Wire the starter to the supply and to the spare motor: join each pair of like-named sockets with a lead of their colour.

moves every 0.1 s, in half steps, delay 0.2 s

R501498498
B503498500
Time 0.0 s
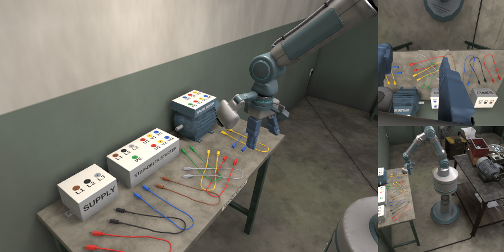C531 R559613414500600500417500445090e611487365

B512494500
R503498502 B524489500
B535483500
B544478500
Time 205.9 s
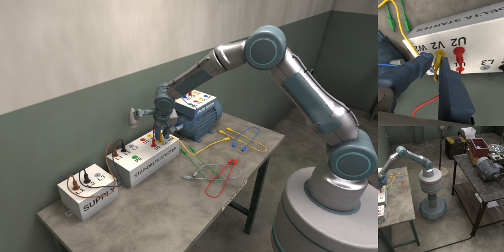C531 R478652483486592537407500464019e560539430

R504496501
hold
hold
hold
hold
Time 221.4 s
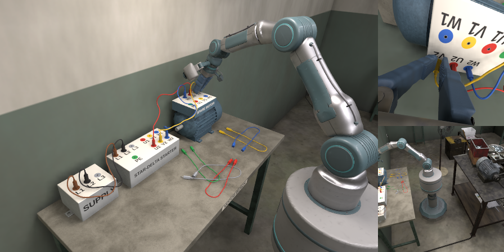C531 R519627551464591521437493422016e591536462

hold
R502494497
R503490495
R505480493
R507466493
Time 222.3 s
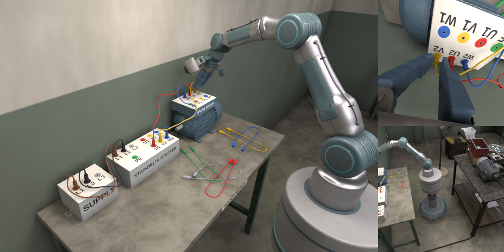C531 R521619550464591521437493422018e593533460

R504454442488512504500
R496468404474522506500
R489482383464532509509
R487492379459536510500
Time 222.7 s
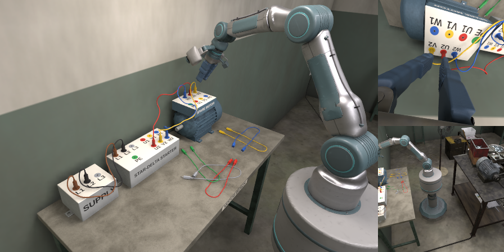C531 R522608540463591518433487427018e597526453

R487502386458538512500
R487508393456538511500
R488510399456538511500
R487512403456538511500
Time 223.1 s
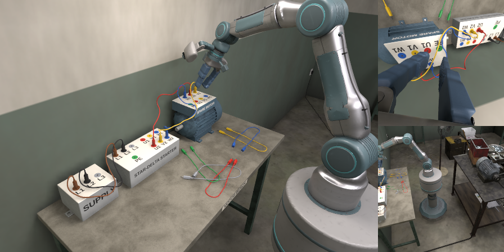C531 R519607516458591502418464455027e600519443

R488516409458538512500
R488518412458538512500
R487522413456536514500
R488524416458536512500
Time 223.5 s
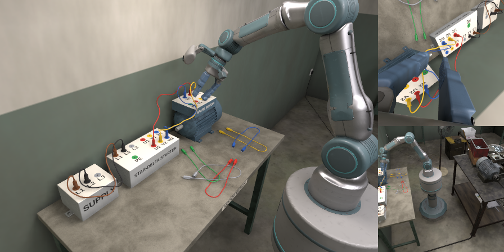C531 R516610496449585488415448493027e602516437

R488528419458538512500
R489532422458538512500
R489536424458536512500
R489540429459536510500
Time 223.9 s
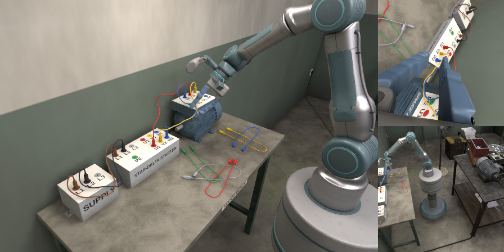C531 R513616478437574479424445534027e604514433

R490544434460536511500
R491548440463534511500
R492552448464532509500
R493556454464530509500
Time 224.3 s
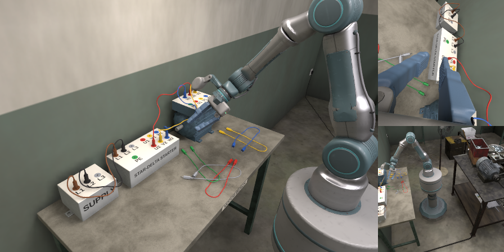C531 R510625463425562477442454568027e602514432

R493564458464530509500
R495576462463532511500
R497590469463536511500
R498604479462536510500
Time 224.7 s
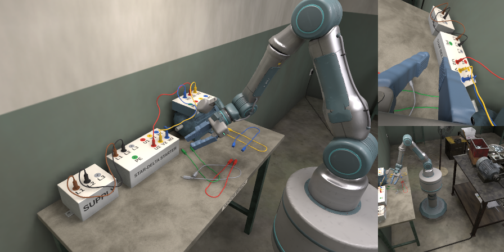C531 R507639454416550481463472589027e593519437

R499602487467530509500
R502588494478522507500
R503562495488512504500
R502538497
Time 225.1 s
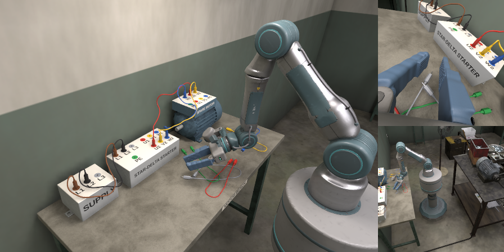C531 R507660450409541491488495599027e574538450

R503518500
hold
hold
hold
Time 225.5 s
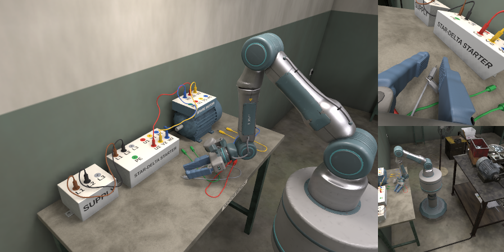C531 R507668450408539492491498600027e566548455

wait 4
R502498501
hold
hold
R503496500
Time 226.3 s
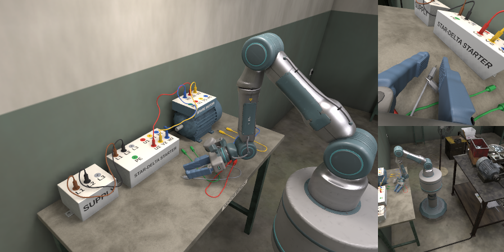C531 R507668450408539492491498600027e566548455

hold
R500498500500500500497
R484502499500500500497
R470508498
R475516497
R491520499
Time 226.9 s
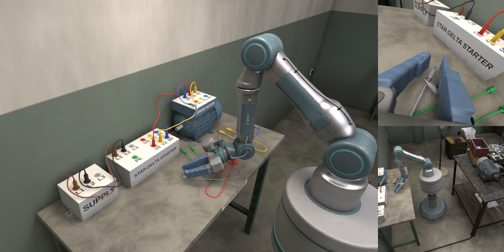C531 R504669450408540492491498600024e566549454

R502518501
R504516501
R508512499
R511504498
